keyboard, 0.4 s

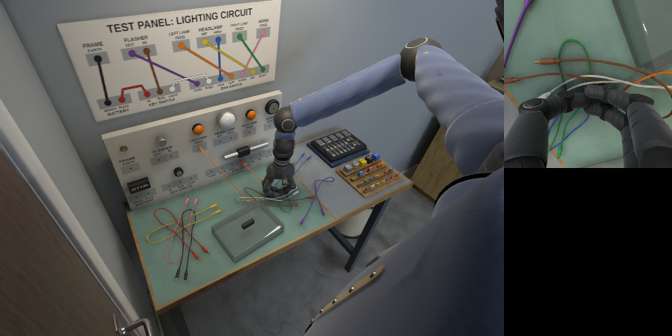R 131 892 815, 0 100 1, -100 0 -7, 0, tips 0 -9 159, 15 4 160, -15 4 160. Base. Camera 912, 2 68 74, 100 -3 0

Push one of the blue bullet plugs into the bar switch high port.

> d4 f7 s10 q1 thumb 0 -7 2 index 0 8 2 middle 0 8 2
